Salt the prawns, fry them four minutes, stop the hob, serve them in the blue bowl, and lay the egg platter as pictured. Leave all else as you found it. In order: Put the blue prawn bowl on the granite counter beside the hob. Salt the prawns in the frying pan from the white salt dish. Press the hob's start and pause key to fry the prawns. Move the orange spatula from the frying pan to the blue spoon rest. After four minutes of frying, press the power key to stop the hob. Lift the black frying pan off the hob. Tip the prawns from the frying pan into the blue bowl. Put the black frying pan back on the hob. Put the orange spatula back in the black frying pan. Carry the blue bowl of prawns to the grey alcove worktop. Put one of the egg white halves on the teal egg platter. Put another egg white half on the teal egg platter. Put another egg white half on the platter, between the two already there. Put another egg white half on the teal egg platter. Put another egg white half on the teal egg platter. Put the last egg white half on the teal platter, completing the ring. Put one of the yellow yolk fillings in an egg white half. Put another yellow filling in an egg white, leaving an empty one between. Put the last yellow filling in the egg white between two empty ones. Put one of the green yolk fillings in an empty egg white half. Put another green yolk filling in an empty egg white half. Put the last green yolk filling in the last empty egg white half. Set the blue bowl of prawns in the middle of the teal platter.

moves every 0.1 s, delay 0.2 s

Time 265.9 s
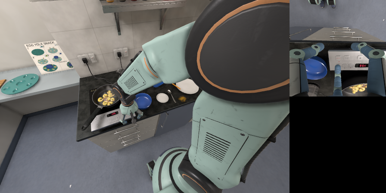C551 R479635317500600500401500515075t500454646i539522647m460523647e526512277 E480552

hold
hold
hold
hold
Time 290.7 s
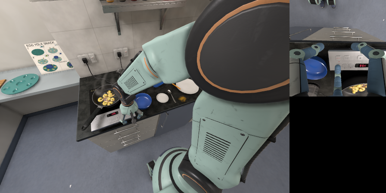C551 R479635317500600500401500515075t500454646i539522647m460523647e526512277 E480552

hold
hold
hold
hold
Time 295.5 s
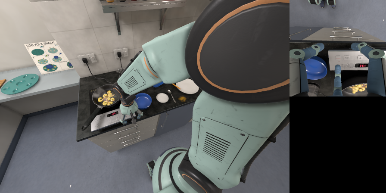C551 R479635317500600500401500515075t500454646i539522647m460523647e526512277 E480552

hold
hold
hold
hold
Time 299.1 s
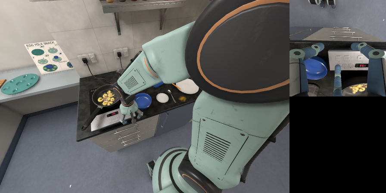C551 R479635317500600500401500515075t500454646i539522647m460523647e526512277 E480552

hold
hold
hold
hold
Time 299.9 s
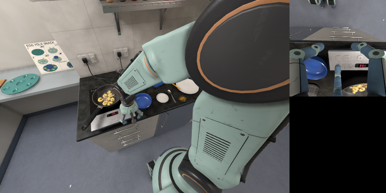C551 R479635317500600500401500515075t500454646i539522647m460523647e526512277 E480552

hold
hold
hold
hold
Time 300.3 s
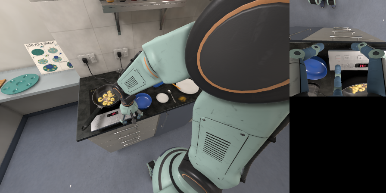C551 R479635317500600500401500515075t500454646i539522647m460523647e526512277 E480552

hold
hold
hold
hold
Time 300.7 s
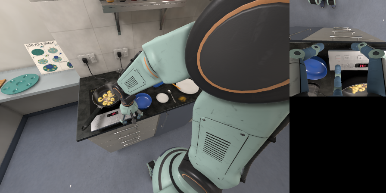C551 R479635317500600500401500515075t500454646i539522647m460523647e526512277 E480552

hold
hold
hold
hold
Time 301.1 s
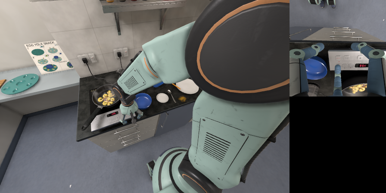C551 R479635317500600500401500515075t500454646i539522647m460523647e526512277 E480552

hold
hold
hold
hold
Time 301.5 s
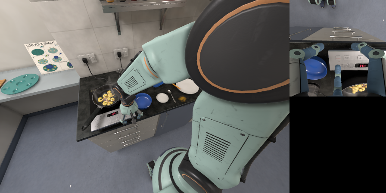C551 R479635317500600500401500515075t500454646i539522647m460523647e526512277 E480552

hold
hold
hold
hold
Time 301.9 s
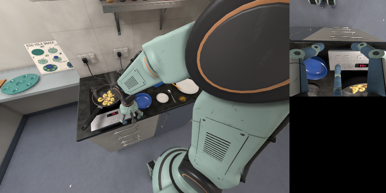C551 R479635317500600500401500515075t500454646i539522647m460523647e526512277 E480552

hold
hold
hold
hold
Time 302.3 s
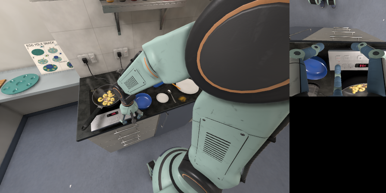C551 R479635317500600500401500515075t500454646i539522647m460523647e526512277 E480552

hold
hold
hold
hold
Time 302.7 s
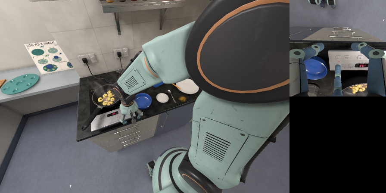C551 R479635317500600500401500515075t500454646i539522647m460523647e526512277 E480552

hold
hold
hold
hold
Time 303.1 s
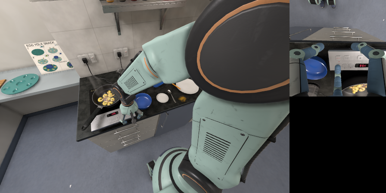C551 R479635317500600500401500515075t500454646i539522647m460523647e526512277 E480552

hold
hold
hold
hold
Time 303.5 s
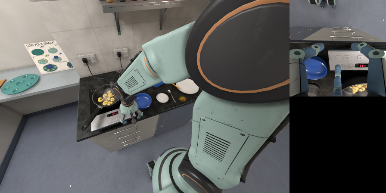C551 R479635317500600500401500515075t500454646i539522647m460523647e526512277 E480552

hold
hold
hold
hold
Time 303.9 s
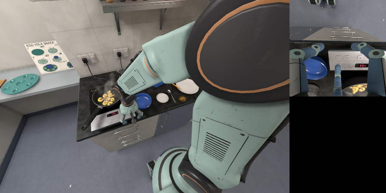C551 R479635317500600500401500515075t500454646i539522647m460523647e526512277 E480552

hold
hold
hold
hold
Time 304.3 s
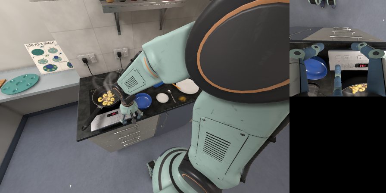C551 R479635317500600500401500515075t500454646i539522647m460523647e526512277 E480552

hold
hold
hold
hold
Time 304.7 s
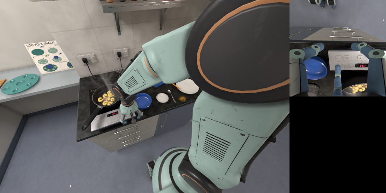C551 R479635317500600500401500515075t500454646i539522647m460523647e526512277 E480552

hold
hold
hold
hold
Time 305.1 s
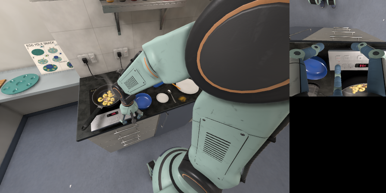C551 R479635317500600500401500515075t500454646i539522647m460523647e526512277 E480552

hold
hold
hold
hold
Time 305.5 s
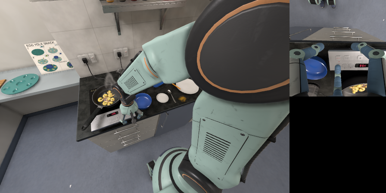C551 R479635317500600500401500515075t500454646i539522647m460523647e526512277 E480552

hold
hold
hold
hold
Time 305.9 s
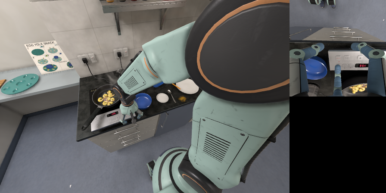C551 R479635317500600500401500515075t500454646i539522647m460523647e526512277 E480552

hold
hold
hold
hold
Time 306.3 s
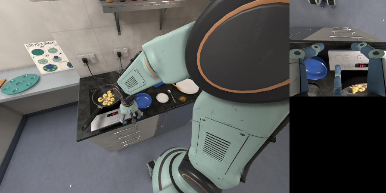C551 R479635317500600500401500515075t500454646i539522647m460523647e526512277 E480552

hold
hold
hold
hold
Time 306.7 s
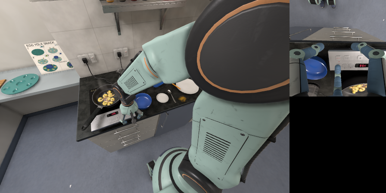C551 R479635317500600500401500515075t500454646i539522647m460523647e526512277 E480552

hold
hold
hold
hold
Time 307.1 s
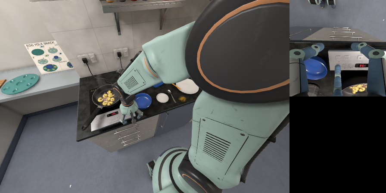C551 R479635317500600500401500515075t500454646i539522647m460523647e526512277 E480552

hold
hold
hold
hold
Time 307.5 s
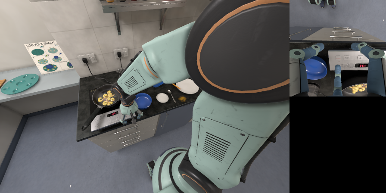C551 R479635317500600500401500515075t500454646i539522647m460523647e526512277 E480552

hold
hold
hold
hold
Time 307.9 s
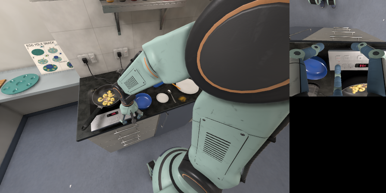C551 R479635317500600500401500515075t500454646i539522647m460523647e526512277 E480552

hold
hold
hold
hold
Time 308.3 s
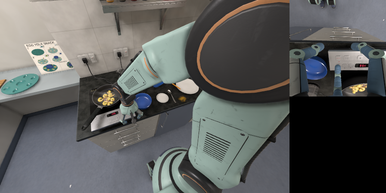C551 R479635317500600500401500515075t500454646i539522647m460523647e526512277 E480552

hold
hold
hold
hold
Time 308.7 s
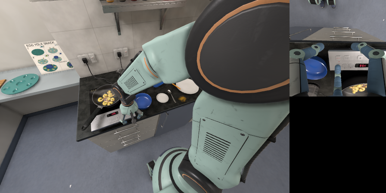C551 R479635317500600500401500515075t500454646i539522647m460523647e526512277 E480552

hold
hold
hold
hold
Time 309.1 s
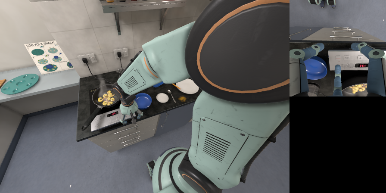C551 R479635317500600500401500515075t500454646i539522647m460523647e526512277 E480552

hold
hold
hold
hold
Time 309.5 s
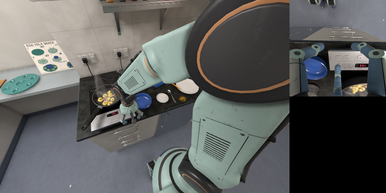C551 R479635317500600500401500515075t500454646i539522647m460523647e526512277 E480552

hold
hold
hold
hold
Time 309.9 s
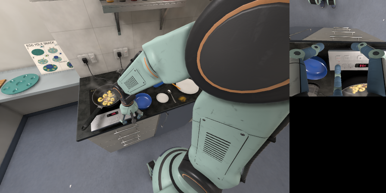C551 R479635317500600500401500515075t500454646i539522647m460523647e526512277 E480552

hold
hold
hold
hold
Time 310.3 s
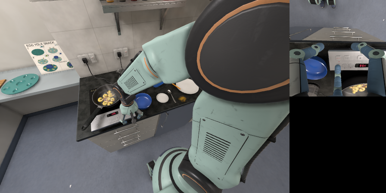C551 R479635317500600500401500515075t500454646i539522647m460523647e526512277 E480552

hold
hold
hold
hold
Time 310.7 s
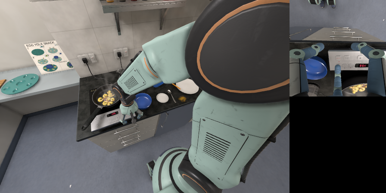C551 R479635317500600500401500515075t500454646i539522647m460523647e526512277 E480552

hold
hold
hold
hold
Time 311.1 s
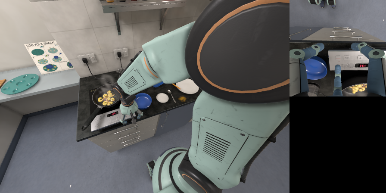C551 R479635317500600500401500515075t500454646i539522647m460523647e526512277 E480552

hold
hold
hold
hold
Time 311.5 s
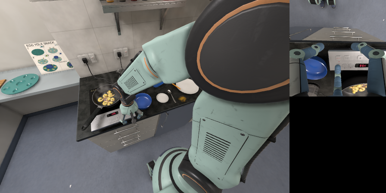C551 R479635317500600500401500515075t500454646i539522647m460523647e526512277 E480552

hold
hold
hold
hold
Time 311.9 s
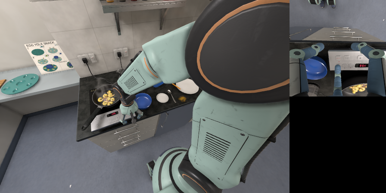C551 R479635317500600500401500515075t500454646i539522647m460523647e526512277 E480552

hold
hold
hold
hold
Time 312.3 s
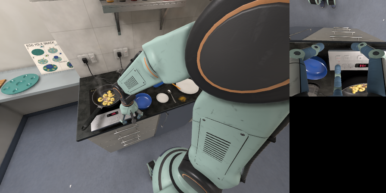C551 R479635317500600500401500515075t500454646i539522647m460523647e526512277 E480552

hold
hold
hold
hold
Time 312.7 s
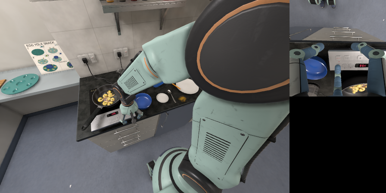C551 R479635317500600500401500515075t500454646i539522647m460523647e526512277 E480552

hold
hold
hold
hold
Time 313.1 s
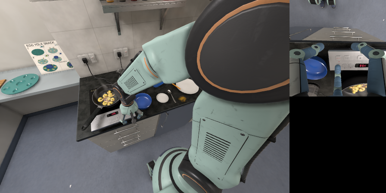C551 R479635317500600500401500515075t500454646i539522647m460523647e526512277 E480552

hold
hold
hold
hold
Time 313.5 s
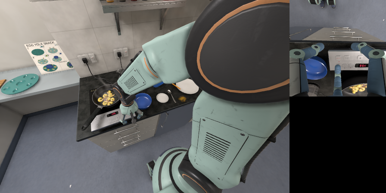C551 R479635317500600500401500515075t500454646i539522647m460523647e526512277 E480552

hold
hold
hold
hold
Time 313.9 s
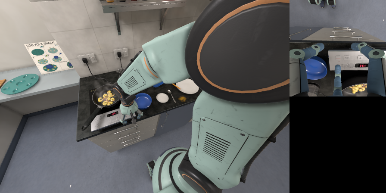C551 R479635317500600500401500515075t500454646i539522647m460523647e526512277 E480552

hold
hold
hold
hold
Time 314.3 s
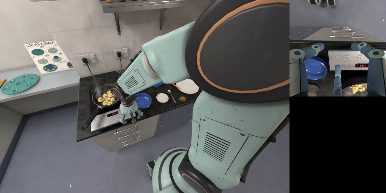C551 R479635317500600500401500515075t500454646i539522647m460523647e526512277 E480552

hold
hold
hold
hold
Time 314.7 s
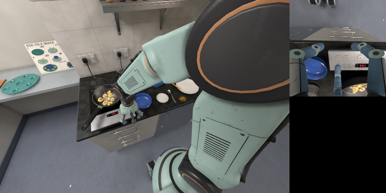C551 R479635317500600500401500515075t500454646i539522647m460523647e526512277 E480552

hold
hold
hold
hold
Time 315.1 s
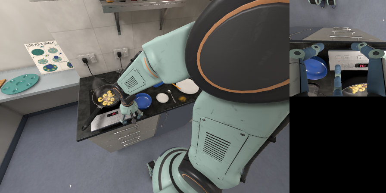C551 R479635317500600500401500515075t500454646i539522647m460523647e526512277 E480552

hold
hold
hold
hold
